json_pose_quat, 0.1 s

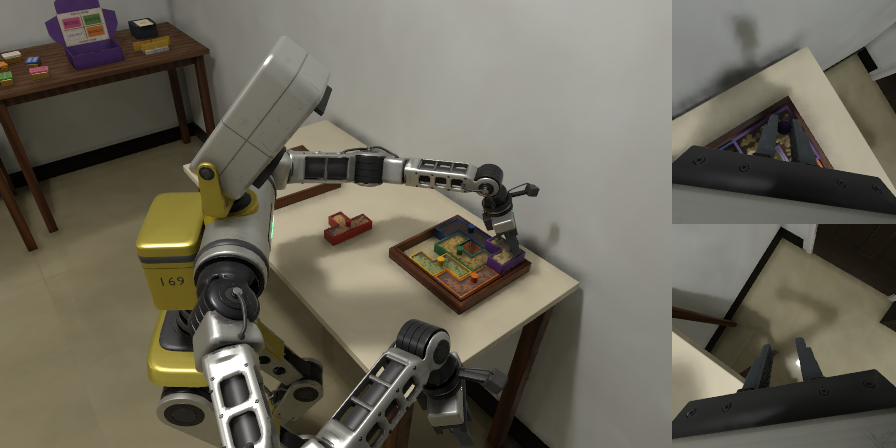R 430 -330 148, 40 -8 -91, -20 -98 0, 33. L 690 193 82, 45 -9 -89, -19 -98 0, 18. Base. Camera 208 -778 917, 3 79 -61, 100 -4 -1
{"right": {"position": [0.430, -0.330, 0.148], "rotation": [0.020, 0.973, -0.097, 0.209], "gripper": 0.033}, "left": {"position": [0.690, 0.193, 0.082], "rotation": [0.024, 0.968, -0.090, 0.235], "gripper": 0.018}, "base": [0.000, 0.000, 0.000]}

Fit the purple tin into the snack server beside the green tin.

{"left": {"position": [0.690, 0.193, 0.077], "gripper": 0.000}}
